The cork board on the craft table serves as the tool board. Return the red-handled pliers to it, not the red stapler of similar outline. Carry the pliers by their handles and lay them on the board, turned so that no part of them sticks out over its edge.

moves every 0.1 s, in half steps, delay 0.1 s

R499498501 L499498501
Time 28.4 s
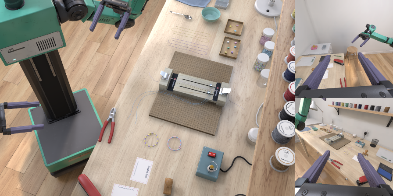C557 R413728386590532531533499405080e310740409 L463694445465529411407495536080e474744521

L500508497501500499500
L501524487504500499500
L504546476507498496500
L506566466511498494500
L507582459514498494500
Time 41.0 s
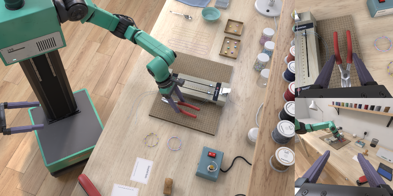C557 R413728386589532531533500405080e310740409 L537800438545586478457499410049e471751513

L500526503499500499500e504496501
L499516501
L496506501
hold
hold
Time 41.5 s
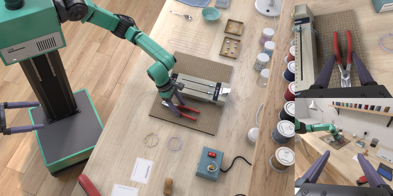C557 R413728386589532531533500405080e310740409 L537806438546586478458499409049e472751513

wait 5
L499496501500500500523
hold
hold
hold
L496492501
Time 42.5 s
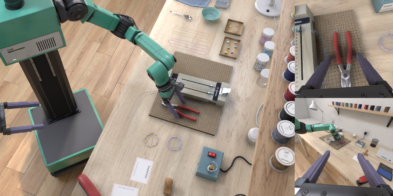C557 R413728386590532531533500405080e310740409 L537806438546586478458499409072e472751513

L494480503
L489466506
L483450509
L475434514501502501500
L465424518503502503500
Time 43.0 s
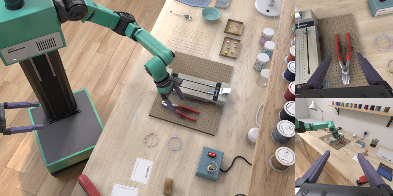C557 R413728386589532531533500406080e310740409 L535797439546586478458499409072e472749516

L456422521504502504500
L452426523
L456440521
L469456517501500501500
L480474511
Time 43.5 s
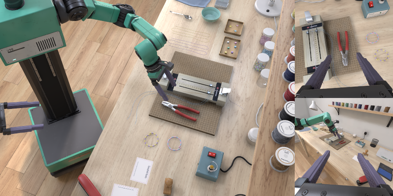C557 R413728386589532531533500406080e310740409 L524779444544587479457500410072e473744523

hold
hold
hold
hold
hold
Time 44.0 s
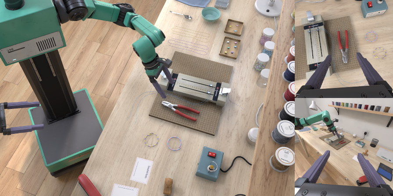C557 R413728386589532531533500405080e310740409 L522777445544588479457500410072e473744523

hold
hold
hold
hold
hold
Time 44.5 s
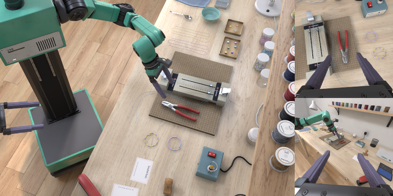C557 R413728386589532531533500405080e310740409 L522777445544588479457500410072e473744523

done
